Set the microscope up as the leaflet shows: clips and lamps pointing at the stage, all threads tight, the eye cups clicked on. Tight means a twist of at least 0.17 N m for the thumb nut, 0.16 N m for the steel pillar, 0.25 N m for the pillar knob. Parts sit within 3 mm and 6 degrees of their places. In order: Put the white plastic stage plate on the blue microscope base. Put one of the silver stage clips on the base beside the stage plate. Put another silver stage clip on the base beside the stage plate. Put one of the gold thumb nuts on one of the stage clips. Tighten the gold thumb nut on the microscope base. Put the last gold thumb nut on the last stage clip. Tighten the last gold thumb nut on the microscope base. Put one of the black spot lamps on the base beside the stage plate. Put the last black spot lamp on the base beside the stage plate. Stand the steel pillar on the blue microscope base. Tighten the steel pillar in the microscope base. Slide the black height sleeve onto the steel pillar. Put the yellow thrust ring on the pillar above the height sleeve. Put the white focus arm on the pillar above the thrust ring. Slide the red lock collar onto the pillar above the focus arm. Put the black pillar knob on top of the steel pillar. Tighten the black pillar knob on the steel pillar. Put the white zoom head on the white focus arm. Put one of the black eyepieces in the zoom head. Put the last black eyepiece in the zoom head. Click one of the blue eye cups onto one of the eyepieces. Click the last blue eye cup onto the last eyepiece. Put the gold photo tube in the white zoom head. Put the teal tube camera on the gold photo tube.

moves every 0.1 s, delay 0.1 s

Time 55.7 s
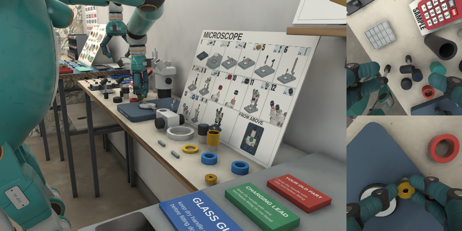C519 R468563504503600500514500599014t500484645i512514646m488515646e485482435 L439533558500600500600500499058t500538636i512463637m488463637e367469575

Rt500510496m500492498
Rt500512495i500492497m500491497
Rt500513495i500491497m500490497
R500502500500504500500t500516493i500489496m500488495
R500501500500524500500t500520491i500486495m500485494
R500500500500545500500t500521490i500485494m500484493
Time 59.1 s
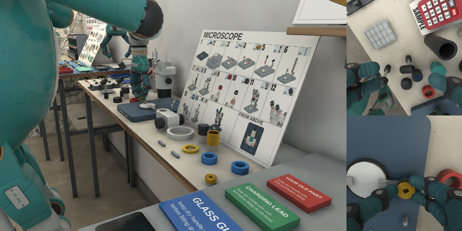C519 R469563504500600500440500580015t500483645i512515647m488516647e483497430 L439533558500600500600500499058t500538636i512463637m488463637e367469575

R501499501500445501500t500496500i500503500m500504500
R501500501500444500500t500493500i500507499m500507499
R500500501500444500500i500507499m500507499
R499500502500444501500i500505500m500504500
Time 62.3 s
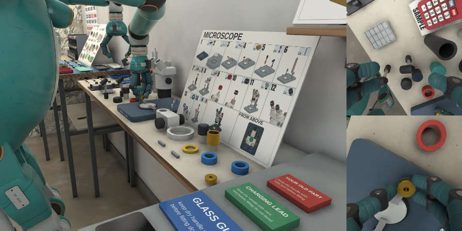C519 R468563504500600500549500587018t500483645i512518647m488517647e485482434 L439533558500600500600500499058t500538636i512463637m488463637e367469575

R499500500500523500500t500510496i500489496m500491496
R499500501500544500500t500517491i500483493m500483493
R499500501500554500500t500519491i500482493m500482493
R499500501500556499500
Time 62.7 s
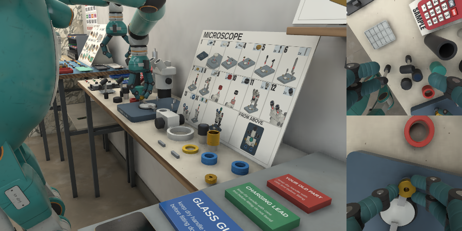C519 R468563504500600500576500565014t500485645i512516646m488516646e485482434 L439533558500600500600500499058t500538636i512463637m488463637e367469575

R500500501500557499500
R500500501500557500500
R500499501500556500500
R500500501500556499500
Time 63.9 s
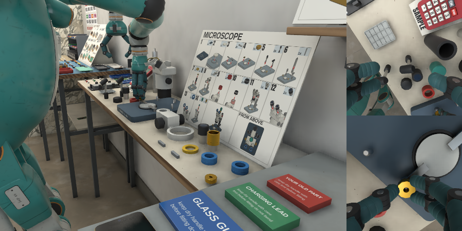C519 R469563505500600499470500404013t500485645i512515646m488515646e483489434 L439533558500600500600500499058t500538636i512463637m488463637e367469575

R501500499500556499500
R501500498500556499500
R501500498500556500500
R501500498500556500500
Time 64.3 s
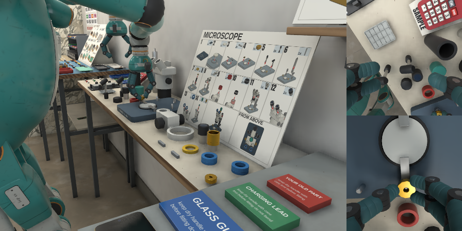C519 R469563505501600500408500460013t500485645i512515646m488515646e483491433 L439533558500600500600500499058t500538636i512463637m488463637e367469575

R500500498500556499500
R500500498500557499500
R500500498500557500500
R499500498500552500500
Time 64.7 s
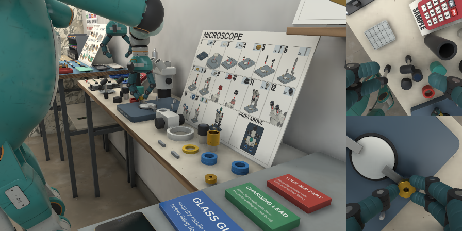C519 R469563505500600500410500543013t500485645i512515646m488515646e483495431 L439533558500600500600500499058t500538636i512463637m488463637e367469575

R500500499499532500500
R500500499
R500500499500502500500
hold
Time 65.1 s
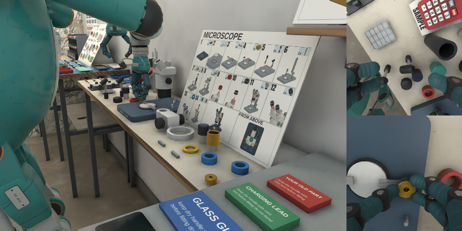C519 R469563504500600499442500581013t500485645i512515646m488515646e482497431 L439533558500600500600500499058t500538636i512463637m488463637e367469575

hold
Rt500514494i500488496m500488496
Rt500505498i500496499m500496499
Rt500499500i500501500m500501500
Rt500498500i500502500m500502500
Rt500497500i500503500m500503500
Rt500496500i500503500m500503500
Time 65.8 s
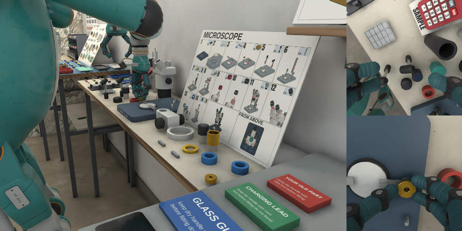C519 R469563504500600500442500582017t500484645i512517647m488517647e482497430 L439533558500600500600500499058t500538636i512463637m488463637e367469575

Rt500493500i500507499m500507499
Ri500507499m500507499
Ri500504500m500505500
Rt500498500m500502500
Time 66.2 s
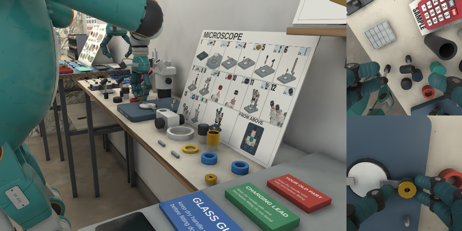C519 R469563504500600500442500582028t500477645i512523646m488523646e482497430 L439533558500600500600500499058t500538636i512463637m488463637e367469575

R500500500500496500500t500499501m500500501
R500500501500476500500
R501500501500455500500
R501499502500446500500m500499500
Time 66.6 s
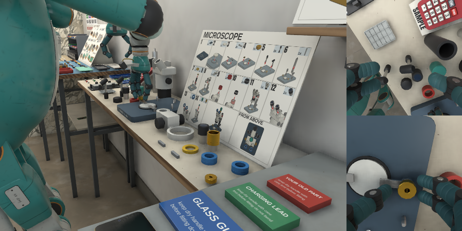C519 R469563504500600499430500572032t500475645i512524647m488525647e482496431 L439533558500600500600500499058t500538636i512463637m488463637e367469575

R501499502500444501500
R500500502500444501500
R500500501500444501500
R500500501500443500500
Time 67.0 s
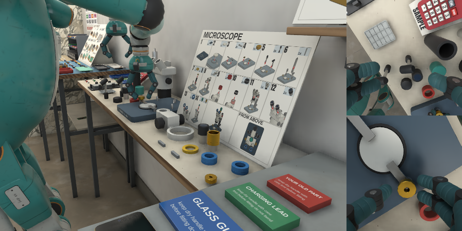C519 R469563505500600499400500496032t500475646i512524647m488524647e483492432 L439533558500600500600500499058t500538636i512463637m488463637e367469575

R499500501500444500500
R499500501500444501500
R499500501500444501500
R499499501500444500500
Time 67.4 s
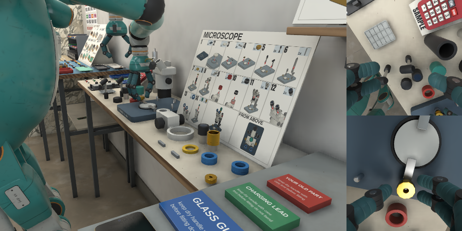C519 R469563505501600499438500421032t500475646i512524647m488524647e483489433 L439533558500600500600500499058t500538636i512463637m488463637e367469575

R498500500500444500500
R498500500500444501500
R499500500500443501500
R499500500500443501500
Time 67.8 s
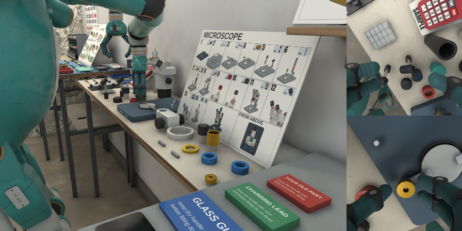C519 R468563505501600500519499402032t500475646i512524647m488524647e484487434 L439533558500600500600500499058t500538636i512463637m488463637e367469575

R498500499500444500500
R499500499500444500500
R500499499500445501500
R500500498500444501500
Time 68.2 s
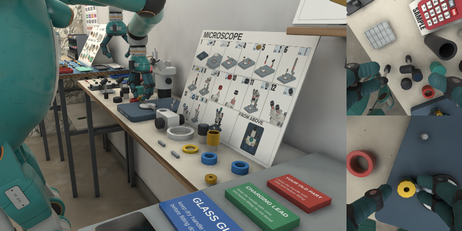C519 R468563505501600500587499451032t500475646i512524647m488524647e484485434 L439533558500600500600500499058t500538636i512463637m488463637e367469575

R500500498500444501500
R500500499500444501500
R501500499500444500500
R501500499500444500500
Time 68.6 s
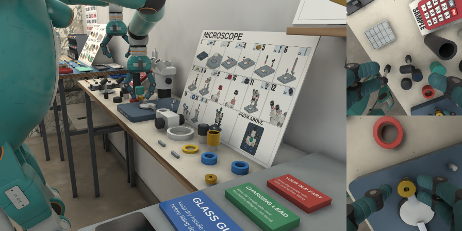C519 R468563504500600500594500533032t500475646i512524647m488524647e485483434 L439533558500600500600500499058t500538636i512463637m488463637e367469575

R501500499500448501500
R501500499500468501500
Rt500505500i500495500m500495500
R500500500500498500500t500506500
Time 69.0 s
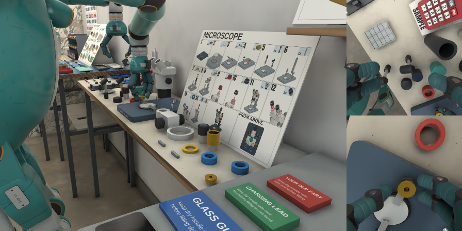C519 R468563504499600500551500586032t500475646i512524647m488524647e485482434 L439533558500600500600500499058t500538636i512463637m488463637e367469575

Rt500506500i500494500m500495500
Rt500506500i500494500m500495500
Rt500506500i500494500m500495500
Rt500506500i500499500m500495500
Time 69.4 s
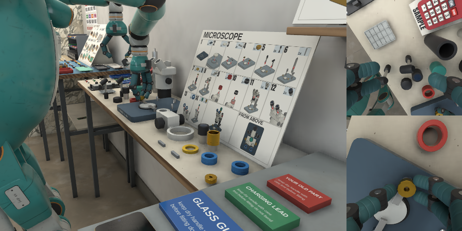C519 R468563504499600500549500587020t500482646i512519647m488519647e485482434 L439533558500600500600500499058t500538636i512463637m488463637e367469575

R499500500500504500500t500504498i500496498m500497499
R499500500500524500500t500512495i500490496m500491497
R499500501500545499500t500519491i500483494m500485494
R499500501500554499500t500515493i500487495m500488495
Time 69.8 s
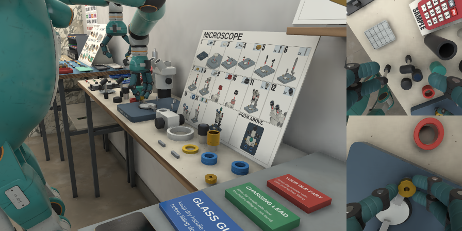C519 R468563504499600500562500579017t500484646i512518647m488517647e485482434 L439533558500600500600500499058t500538636i512463637m488463637e367469575

R499500502500556500500t500517492i500486495m500487495
R500500502500557500500t500518491i500485494m500486494
R500499502500556499500t500520490i500483494m500484494
R500499502500556499500t500521489i500482493
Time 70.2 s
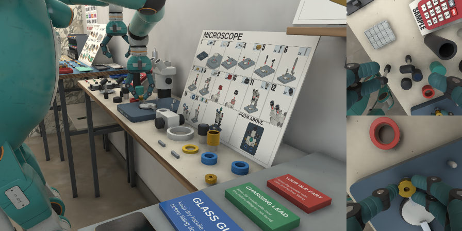C519 R468563504500600500600500506015t500485645i512517647m488516646e485483434 L439533558500600500600500499058t500538636i512463637m488463637e367469575

R501500502500556500500t500521490
R502500502500557500500
R502499501500557499500
R502499501500556499500
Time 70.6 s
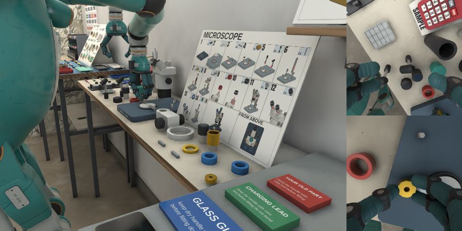C519 R468563505500600500570500428015t500485645i512517647m488516646e484485434 L439533558500600500600500499058t500538636i512463637m488463637e367469575

R502500500500556499500e498508498
R502500500500557499500
R502500499500556500500
R502500499500556500500
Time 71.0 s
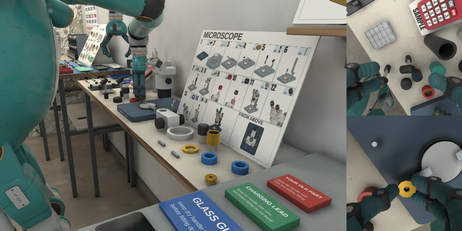C519 R468563506501600500491500400015t500485645i512517647m488516647e483488434 L439533558500600500600500499058t500538636i512463637m488463637e367469575

R502500498500556499500
R502500498499556499500
R502500498500556500500
R501500497500557500500
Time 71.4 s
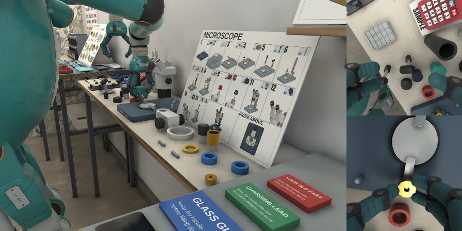C519 R469564505501600499419500441015t500485645i512517647m488516647e483490433 L439533558500600500600500499058t500538636i512463637m488463637e367469575

R500500497500556500500
R500500497499556499500
R499500497499556499500
R499500498500556500500m500483493
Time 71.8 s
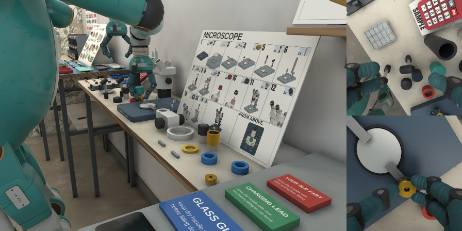C519 R470564505500600499403500523015t500485645i512517647m488516647e483494432 L439533558500600500600500499058t500538636i512463637m488463637e367469575

R499500498500552500500
R499500498500532500500
R499500499500511500500
hold
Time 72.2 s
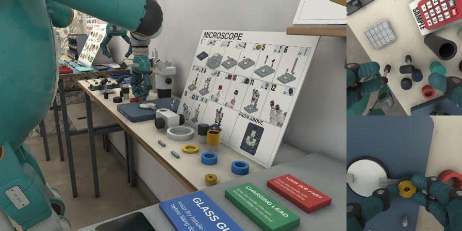C519 R469564504499600500441500581014t500485645i512517647m488516647e482497430 L439533558500600500600500499058t500538636i512463637m488463637e367469575

hold
Rt500516493i500487495m500487495
Rt500505498i500495499m500496499
Rt500499500i500501500m500501500
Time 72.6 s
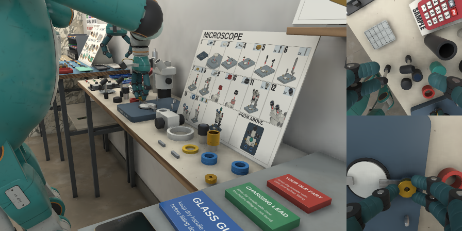C519 R469564504499600500442500582015t500485645i512517647m488516647e482497430 L439533558500600500600500499058t500538636i512463637m488463637e367469575

Rt500498500i500502500m500502500
Rt500497500i500503500m500503500
Rt500496500i500504500m500503500
Rt500492500i500507500m500506500
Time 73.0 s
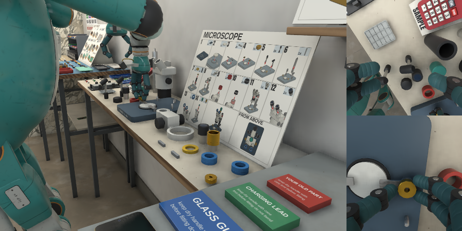C519 R469564504499600500442500581021t500482645i512520647m488520647e482497430 L439533558500600500600500499058t500538636i512463637m488463637e367469575

Rt500494500i500504500
Rm500503500
hold
R500499500500496500500
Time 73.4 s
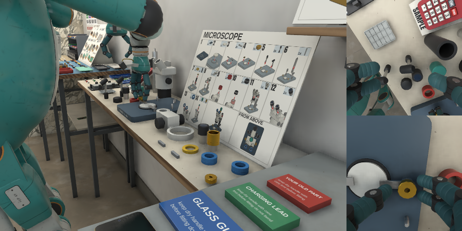C519 R469564504499600500442500581032t500475646i512524647m488525647e482497430 L439533558500600500600500499058t500538636i512463637m488463637e367469575

R500499501500476500500
R501500501500455500500
R501500502500446500500
R501500501500444500500
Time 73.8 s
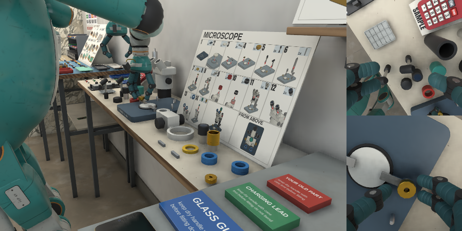C519 R469564504500600499412500547032t500475646i512524647m488525647e483495431 L439533558500600500600500499058t500538636i512463637m488463637e367469575

R500500502500444501500
R500500502500445501500
R499500501500444500500
R499500501500444500500
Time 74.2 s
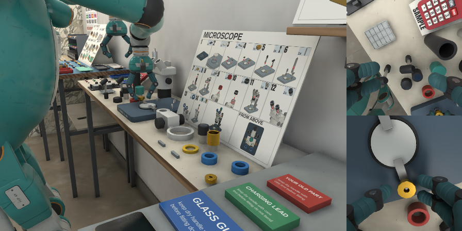C519 R469564505500600499407500464032t500475646i512524647m488525647e483491433 L439533558500600500600500499058t500538636i512463637m488463637e367469575

R499499501500444500500
R499500501500444501500
R499500501500444501500
R499500500500444500500
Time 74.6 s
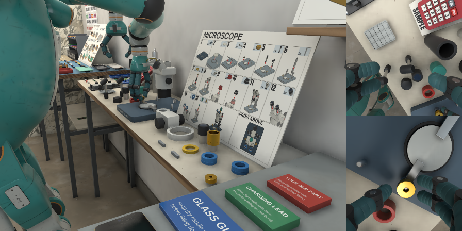C519 R469564505501600499467500406032t500475646i512524647m488525647e483488434 L439533558500600500600500499058t500538636i512463637m488463637e367469575

R499500500500444500500
R499500500500444501500
R498499499500445501500
R498500499500444500500
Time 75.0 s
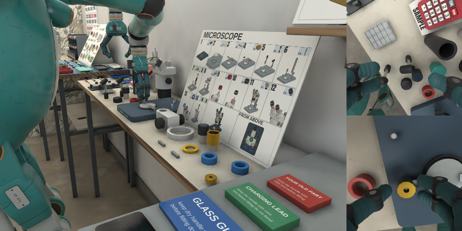C519 R468563505501600500549500413032t500475646i512524647m488525647e484486434 L439533558500600500600500499058t500538636i512463637m488463637e367469575

R499500499500444500500
R499500499500444501500
R500500499500444501500
R500500498500444501500
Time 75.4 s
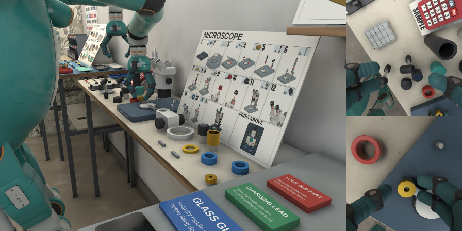C519 R468564505500600500598500480032t500475646i512524647m488525647e484484434 L439533558500600500600500499058t500538636i512463637m488463637e367469575

R501500498500444500500
R501500499500444500500
R501500499500444501500
R501500499500448501500
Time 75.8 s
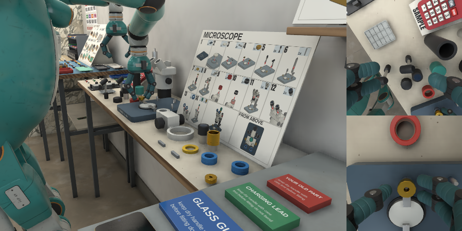C519 R468564504500600500579500561032t500475646i512524647m488525647e485482434 L439533558500600500600500499058t500538636i512463637m488463637e367469575

R501500499500467500500
Rt500504500i500495500m500495500
Rt500505500i500494500m500494500
R500499500500500500500t500505500m500494500
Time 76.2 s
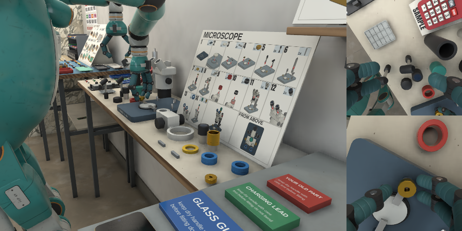C519 R468564504500600500549500587029t500477645i512522647m488523647e485482434 L439533558500600500600500499058t500538636i512463637m488463637e367469575

Rt500505500i500494500m500494500
Rt500505500i500494500m500494500
Rt500505500i500499499m500494499
Rt500505500m500499499
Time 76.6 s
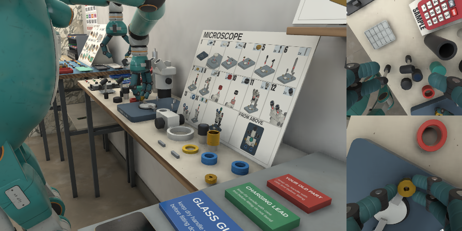C519 R468563504500600500549500587017t500483646i512518648m488517647e485482434 L439533558500600500600500499058t500538636i512463637m488463637e367469575

Rt500504498i500494498m500495498
Rt500511495i500487496m500489496
Rt500514493i500484495m500485495
R500500500500504500500
R499500500500524500500m500487495
R499500501500545500500
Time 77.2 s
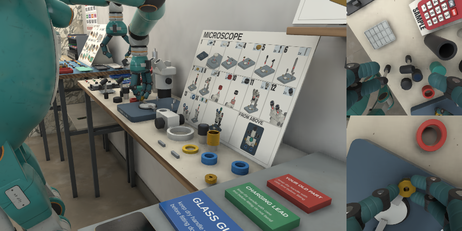C519 R468563504500600500551500586014t500485645i512516647m488515647e485482434 L439533558500600500600500499058t500538636i512463637m488463637e367469575

R499500501500554500500
R499500501500555500500t500516493i500486495m500486495
R499500501500556499500t500518492i500484494m500485494
R500500502500557499500t500520490i500483493m500483493
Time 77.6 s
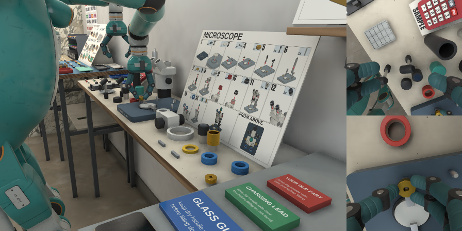C519 R468563504500600501596500527013t500485645i512516647m488515647e485483434 L439533558500600500600500499058t500538636i512463637m488463637e367469575

R500500502500556500500
R500500502500556500500
R501500501500556499500
R501500501500556499500
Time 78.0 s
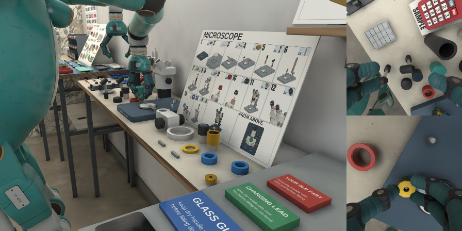C519 R468564505500600500584500445013t500485645i512516647m488514647e484485434 L439533558500600500600500499058t500538636i512463637m488463637e367469575

R502500501500556500500
R502500501500557500500e499508498
R502500500500556499500
R502500500500556499500
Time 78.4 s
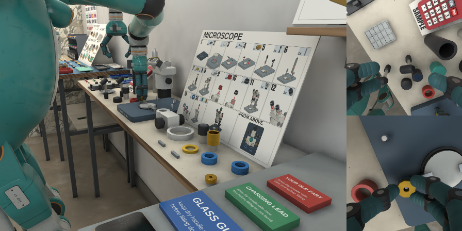C519 R468564505500600500513500401013t500485645i512516647m488514647e483487434 L439533558500600500600500499058t500538636i512463637m488463637e367469575

R502500499500556499500
R502500499500556500500
R502500498500556500500
R502500498500556500500
